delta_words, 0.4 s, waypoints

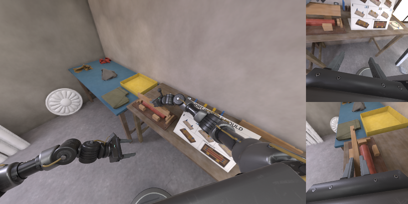R -7 610 638, -60 58 55, 67 0 74, 17. L -125 594 239, 74 59 32, 40 0 -92, 72. Base. Camera 774, 0 70 72, 100 0 0

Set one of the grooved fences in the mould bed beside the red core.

R left 7 down 38 away 6 cw 1 close 17 L right 0 B500500500
